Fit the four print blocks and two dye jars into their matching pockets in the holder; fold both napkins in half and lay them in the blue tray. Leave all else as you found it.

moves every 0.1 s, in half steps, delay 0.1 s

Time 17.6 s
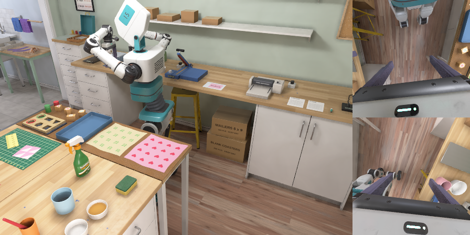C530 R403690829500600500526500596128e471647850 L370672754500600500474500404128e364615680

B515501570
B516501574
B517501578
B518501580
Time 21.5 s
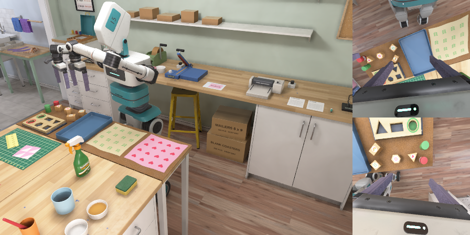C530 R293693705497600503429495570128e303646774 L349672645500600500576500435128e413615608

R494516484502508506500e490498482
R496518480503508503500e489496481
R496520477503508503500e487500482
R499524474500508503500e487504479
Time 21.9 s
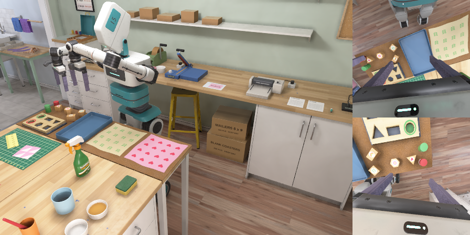C530 R292697700494600506433491574128e301645770 L349672645500600500576500435128e413615608

R502526472500508503500e486508478
R505528472498508501500e486512475
R507530471498508501500e486516478
R509532471497508500500e488516476
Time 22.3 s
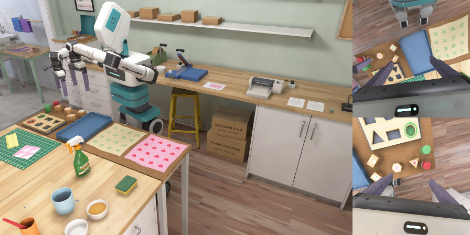C530 R293703694493600506438491578128e298648764 L349672645500600500576500435128e413615608

R512532471496508498500e489520478
R514532470496506498500e489524478
R515532471497506497500e489526481
R516530476496508495500e492524488
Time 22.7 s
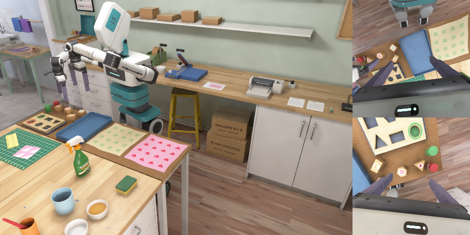C530 R296711687495600504443494582128e295653759 L349672645500600500576500435128e413616608

R516528479496508495500e494522490
R514526480496506495500e494522490
R514522483496506495500e498522491 Le500500500
R512518487497506497500e499522496
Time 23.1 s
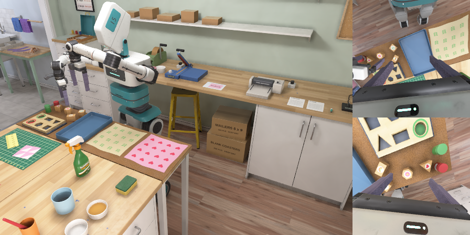C530 R299715683498600502447498585128e294657757 L349672645500600500576500435128e413616608

R509516489497504497500e499516498
R508512491497502497500e499508496
R505508493499502498500e500510500
Re500506500
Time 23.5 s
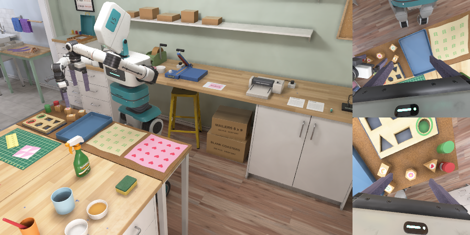C530 R301718681500600500449500586128e294660756 L349672645500600500576500435128e413615608

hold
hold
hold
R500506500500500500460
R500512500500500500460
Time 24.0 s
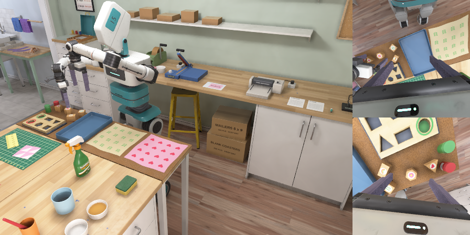C530 R301718681500600500449500586128e294660756 L349672645500600500576500435128e413615607

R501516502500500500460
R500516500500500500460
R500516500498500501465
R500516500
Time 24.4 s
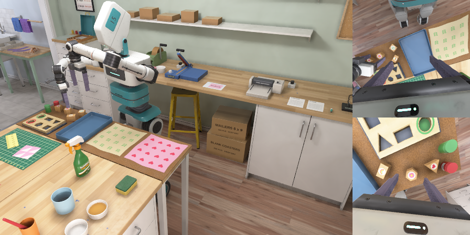C530 R301722681500600500449500586088e294661756 L349672645500600500576500435128e413615607

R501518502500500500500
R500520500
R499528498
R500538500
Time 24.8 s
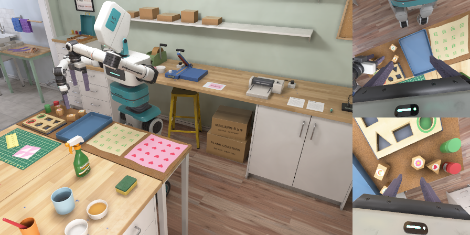C530 R301727682500600500449500586063e294663756 L349672645500600500576500435128e413615607

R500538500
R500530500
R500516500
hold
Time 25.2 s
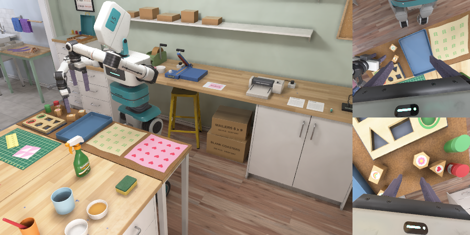C530 R301733682500600500449500586063e295664757 L349672645500600500576500435128e413615607

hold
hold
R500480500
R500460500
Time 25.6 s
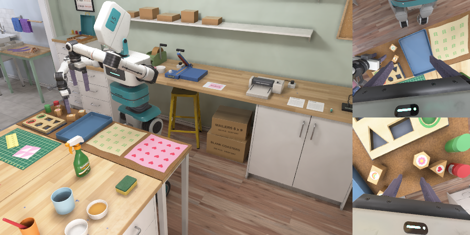C530 R301731682500600500449500586063e295664757 L349672645500600500576500435128e413615607

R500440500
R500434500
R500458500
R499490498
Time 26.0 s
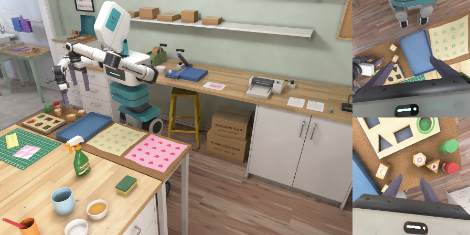C530 R301720682500600500449500586063e294661756 L349672645500600500576500435128e413615607

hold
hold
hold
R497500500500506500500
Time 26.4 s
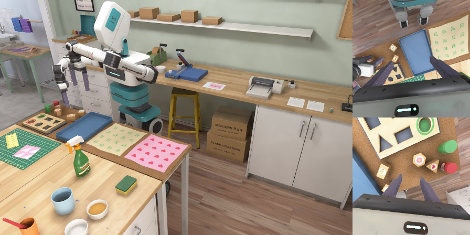C530 R301721681500600500449500586063e294661756 L349672645500600500576500435128e413615607

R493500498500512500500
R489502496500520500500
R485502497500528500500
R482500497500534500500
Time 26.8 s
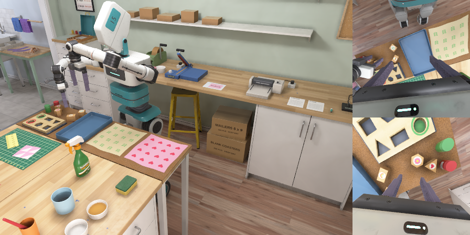C530 R298721681500600500465500594063e294662756 L349672645500600500576500435128e413615607

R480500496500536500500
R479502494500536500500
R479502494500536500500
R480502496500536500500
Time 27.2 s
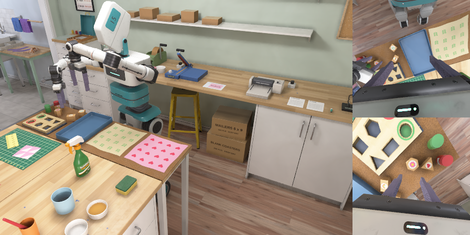C530 R294721680500600500489500599063e294662755 L349672645500600500576500435128e413615607

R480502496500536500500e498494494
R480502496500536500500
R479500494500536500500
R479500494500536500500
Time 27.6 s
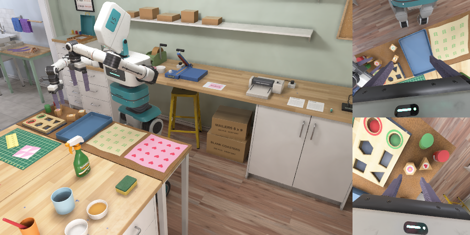C530 R290721679500600500516500599063e293661753 L349672645500600500576500435128e413616608

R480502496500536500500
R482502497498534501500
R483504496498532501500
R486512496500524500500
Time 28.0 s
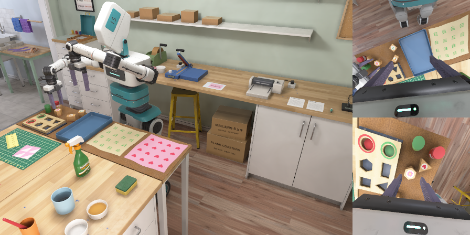C530 R286722678500600500541500591063e293662753 L349672645500600500576500435128e413616608

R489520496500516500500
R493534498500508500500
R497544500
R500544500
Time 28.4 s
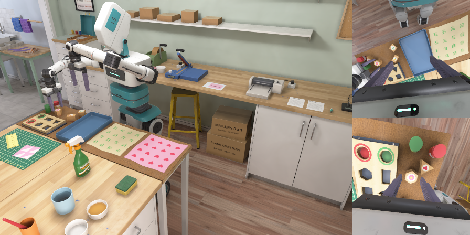C530 R284730677501600500548500588063e293664752 L349672645500600500576500435128e413616608

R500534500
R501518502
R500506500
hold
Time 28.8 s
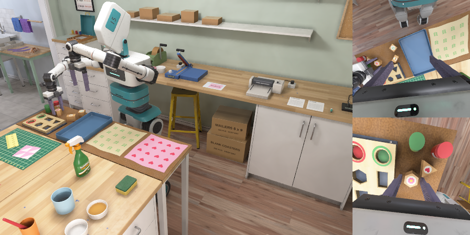C530 R284734677500600500548500588063e293665752 L349672645500600500576500435128e413616608

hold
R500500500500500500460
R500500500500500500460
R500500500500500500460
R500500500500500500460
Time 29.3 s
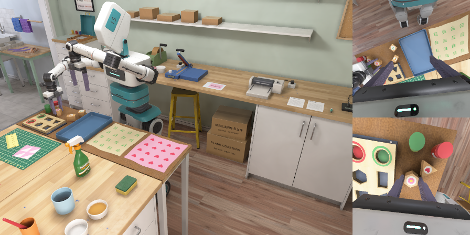C530 R284734677500600500548500588044e293665752 L349672645500600500576500435128e413616608

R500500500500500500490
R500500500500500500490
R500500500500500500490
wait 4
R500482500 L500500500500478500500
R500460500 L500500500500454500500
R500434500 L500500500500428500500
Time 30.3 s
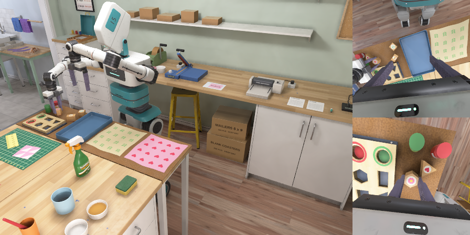C530 R284730677500600500548500588044e293664752 L349672645500600500586500449128e413615608

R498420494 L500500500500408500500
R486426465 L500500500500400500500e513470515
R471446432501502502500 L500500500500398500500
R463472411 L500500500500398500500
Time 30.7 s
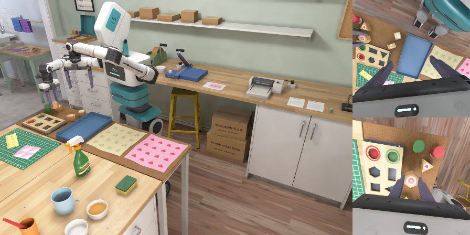C530 R280714668500600500549500587044e291661743 L349672645500600500596500528128e415609611

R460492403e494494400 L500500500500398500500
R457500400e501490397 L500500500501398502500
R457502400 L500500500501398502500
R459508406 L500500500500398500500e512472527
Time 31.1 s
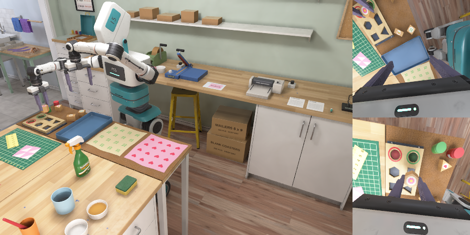C530 R272713649501600501549499587044e291659720 L349672645500600500558500582128e418604615

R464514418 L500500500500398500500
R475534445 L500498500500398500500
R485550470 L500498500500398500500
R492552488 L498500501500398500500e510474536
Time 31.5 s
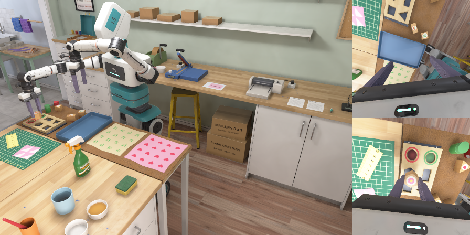C530 R267721636500600501549499587044e295660705 L349672645500600500475500597128e420599621

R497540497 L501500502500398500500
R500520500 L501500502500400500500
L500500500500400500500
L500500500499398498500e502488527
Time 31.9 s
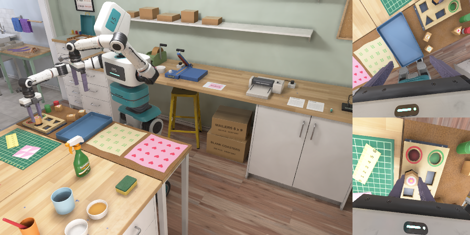C530 R267725636500600500549500587044e295663705 L349672645500600500420500560128e421594629

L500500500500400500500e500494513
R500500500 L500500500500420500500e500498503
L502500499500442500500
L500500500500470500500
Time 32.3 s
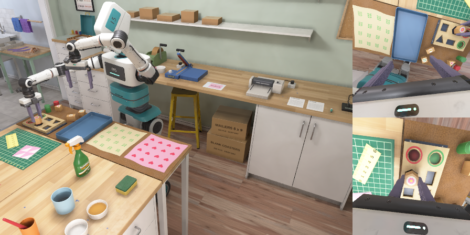C530 R267725636500600500549500587044e295663705 L349672645500600500400500501128e422593631

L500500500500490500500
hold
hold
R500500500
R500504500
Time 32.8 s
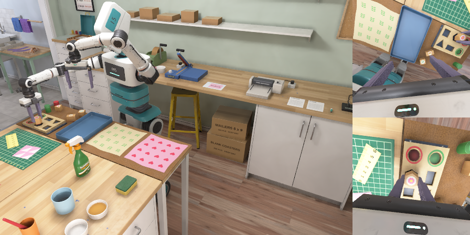C530 R267725636500600500549500587044e295663705 L349672645500600500400500499128e422592632

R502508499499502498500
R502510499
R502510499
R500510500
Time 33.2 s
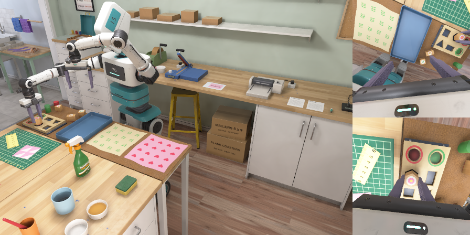C530 R267727636500600499550500587044e295664706 L349672645500600500400500499128e422592632

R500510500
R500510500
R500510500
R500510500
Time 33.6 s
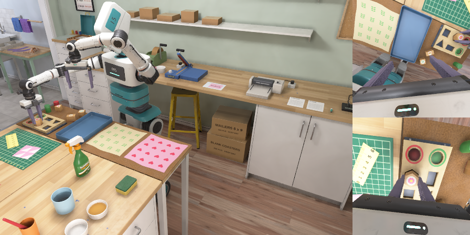C530 R267729636500600500550500587044e295665705 L349672645500600500400500499128e422592632

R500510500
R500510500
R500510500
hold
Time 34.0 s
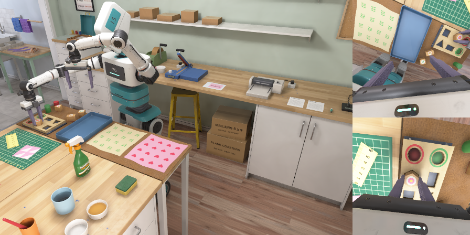C530 R267731636500600500550500587044e295665705 L349672645500600500400500499128e422592632

hold
R500502500500500500510
R500502500500500500509
hold
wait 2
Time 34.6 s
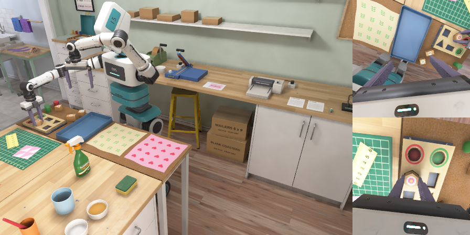C530 R267732636500600500550500587054e296666705 L349672645500600500400500499128e422592632

hold
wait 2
R500484500
R500464503
R501444510
